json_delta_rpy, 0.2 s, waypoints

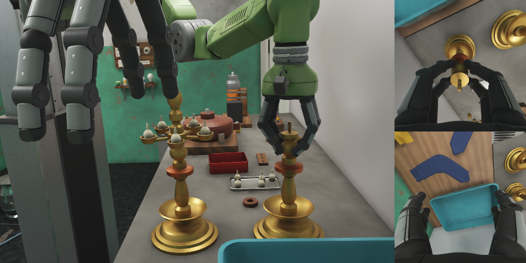R 385 -513 342, 0 0 -100, 0 100 0, 126, tips 18 -74 147, 18 74 147, -18 74 147, -18 -74 147. L 499 -125 183, 0 0 -100, -99 15 0, 13, tips 19 13 147, 18 -16 147, -18 -14 147, -18 12 147. Base. Camera 540 -766 391, -31 91 -27, 95 31 -6

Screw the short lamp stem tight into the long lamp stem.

{"right": {"position": {"x": 0.4, "y": -0.2, "z": -0.3}}, "left": {"position": {"x": 0.9, "y": -0.3, "z": -1.0}, "rotation": {"roll": -0.3, "pitch": -0.2, "yaw": -25.0}, "grip": 0.00, "thumb": {"thumb_x": 0.0, "thumb_y": -11.0, "thumb_z": -5.0}, "index": {"index_x": 0.0, "index_y": 17.0, "index_z": -7.0}, "middle": {"middle_x": 0.0, "middle_y": 16.0, "middle_z": -7.0}, "ring": {"ring_x": 0.0, "ring_y": -17.0, "ring_z": -8.0}}, "base": {"forward": 0.1, "left": 0.0, "turn_left": 0.0}}
